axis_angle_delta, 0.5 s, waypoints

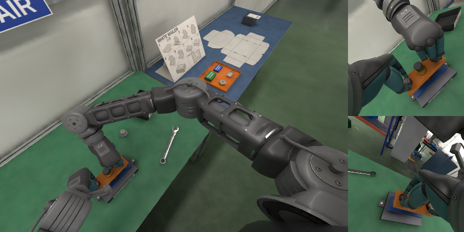R 483 -55 118, -1 0 -100, -98 22 1, 9, tips 14 29 125, 16 61 126, 7 45 62, -10 43 56. L 486 53 118, 0 1 -100, -97 23 0, 8, tips 15 -30 124, 16 -62 125, 7 -45 63, -10 -43 56. Base. Camera 204 -55 702, 35 -43 -83, -78 -63 0

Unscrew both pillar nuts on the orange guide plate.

right position: 0.0 0.0 0.0; rotation: -0.01 0.00 -1.00 53.7; gripper: 1.1; thumb: 0.1 -0.2 0.0; index: -0.1 0.4 -0.1; middle: -0.1 -0.1 0.6; ring: 0.0 -0.2 0.9
left position: -0.1 0.0 -0.1; rotation: 0.00 0.00 -1.00 51.9; gripper: 1.0; thumb: 0.0 0.1 0.0; index: 0.0 -0.2 0.0; middle: 0.0 0.0 0.2; ring: 0.0 0.1 0.2
base: 0.0 0.0 0.0
